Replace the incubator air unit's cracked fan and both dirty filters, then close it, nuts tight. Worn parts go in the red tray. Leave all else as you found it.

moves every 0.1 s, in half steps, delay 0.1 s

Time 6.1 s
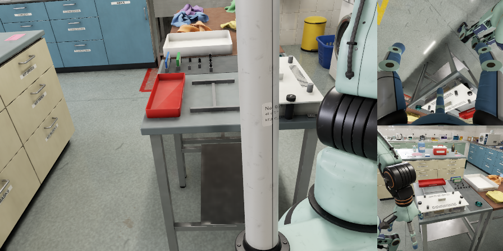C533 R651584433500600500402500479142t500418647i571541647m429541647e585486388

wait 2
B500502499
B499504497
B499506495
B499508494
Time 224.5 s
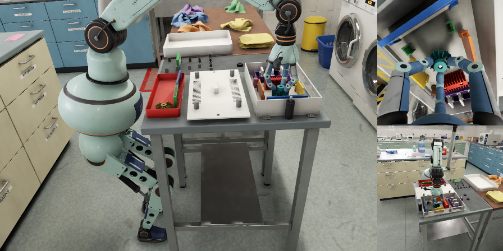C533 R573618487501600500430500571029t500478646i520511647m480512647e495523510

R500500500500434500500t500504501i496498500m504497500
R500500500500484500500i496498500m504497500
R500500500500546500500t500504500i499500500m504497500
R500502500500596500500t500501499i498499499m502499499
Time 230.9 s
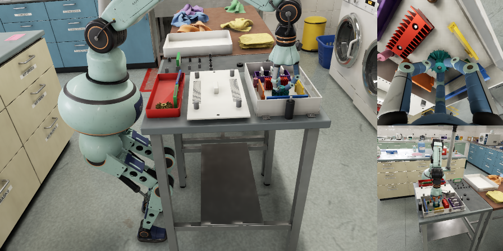C533 R573619487501600500503500400020t500481646i516507646m485510646e496523510

R499500502500616500500
R499500502500620500500
R499500502500620500500
R499500502500620500500
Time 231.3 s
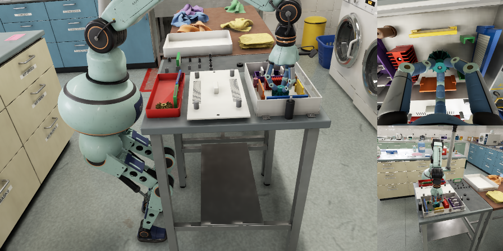C533 R573619487501600500425500434020t500481646i516507646m485510646e496523510

R501500503500620500500i486497494
R502500501500610500500i485499494m510489494
R502498501500570500500i484501494m507486495
R500498500500526500500
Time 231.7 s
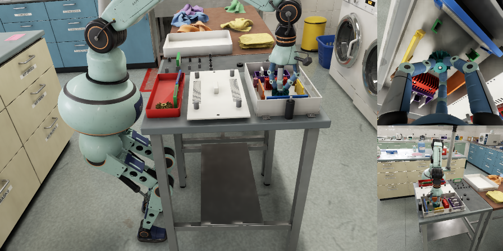C533 R573619487501600500400501502021t500481646i517505646m489515646e496523510

Rt500509496i484502494m504482494
hold
Rt500507497i491499496m505488495
Rt500502499i497500499m501495499
R501500503501496498500t500499500i501500500m499501500
R501500503501494498500t500497500i503502500m497502500
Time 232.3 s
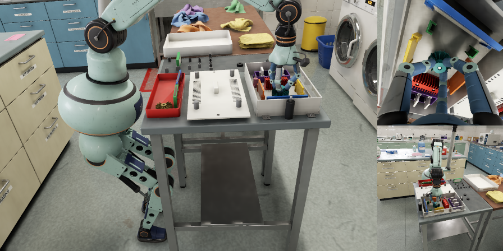C533 R573619487501600500400501504021t500480646i516506646m489516646e495523510

R501500503500488500500t500495500i504502500m495502500
R501500503500448500500t500494500i505506500m491500500
R500500500500406500500t500504501i499504501m499491501
R500500500500386500500t500504501i499503501m500492501
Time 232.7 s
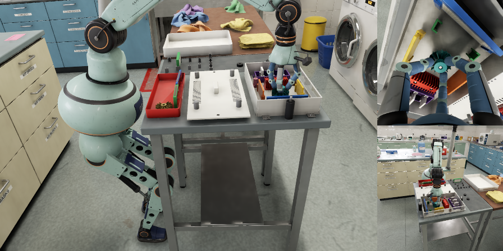C533 R573619487501600500403501475032t500475646i521509646m483517646e496523510

R500500500500392500500t500505500i499501500m502494500
R500500500500430500500t500506500m504496500
Rt500506500m501500500
Rt500501500i499500500m502500500
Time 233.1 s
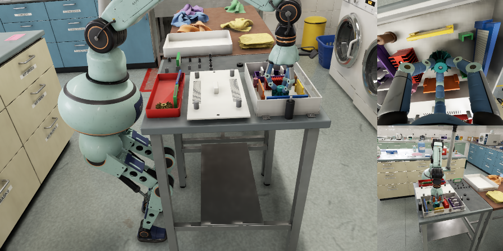C533 R573619488501600500436501423024t500482648i520511647m483509648e496523510

R501500498500506500500t500508495i488494495m513494493
R499500497500534500500t500517490i478487488m524487485
R499500497500566500500t500523486i473484481m530483478
R501500498500580500500i474486483m528484480
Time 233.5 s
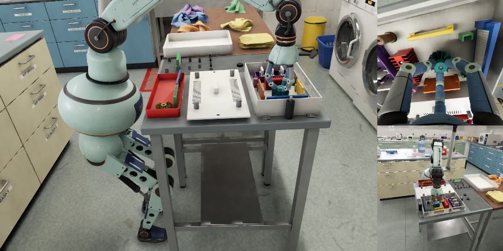C533 R573619488501600500419501441019t500483646i518506645m486510646e496523510

R501498498500582500500i472490483m526482480
R501498498500582500500t500521488i471493484m524479481
R499498497500578500500i470496484m521476481
R499496497500550500500i469500484m519473481
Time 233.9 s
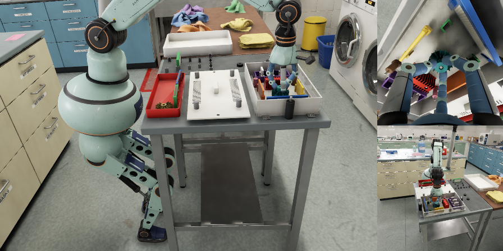C533 R573619488501600501400501496019t500484645i519500644m491515645e496523510

Ri468502484m518471481
Ri467503484m517470480
Ri467504484m517469480
Rt501516492i474501488m516476485
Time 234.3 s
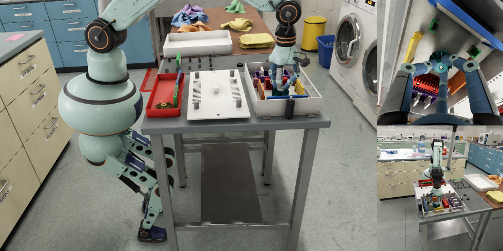C533 R573619488501600501400501503019t500484645i519501644m490514645e496523510

Rt500506497i492499497m506493496
Rt500499500i501500500m500501500
R499496497t500497500i503501500m498502500
Rt500495500i504503500m496502500
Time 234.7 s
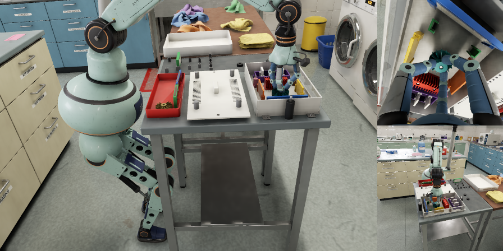C533 R573619488501600501400501503023t500482646i521501645m489516646e496523510

Rt500493500i505507501m491501500
Rt500493501i501509502m490498501
Rt500496501i499508502m492497501
Ri498505501
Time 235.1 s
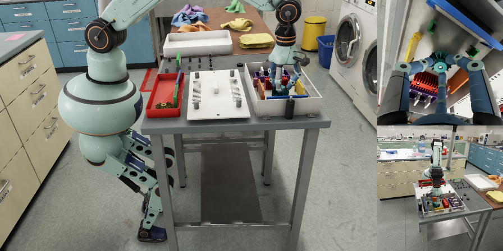C533 R573618487501600500400501504035t500474646i523510646m479515646e495523510

Ri499503500m498498500
hold
Ri500501500
hold
R500498500
R500488500
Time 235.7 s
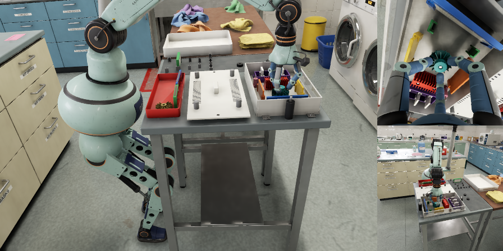C533 R573618487501600500400501504036t500474647i522512646m478513647e495523510

R499474502
R497458503500498500500
R491450509500490500500
R469456530500470500500t500506498i492496497m508495497
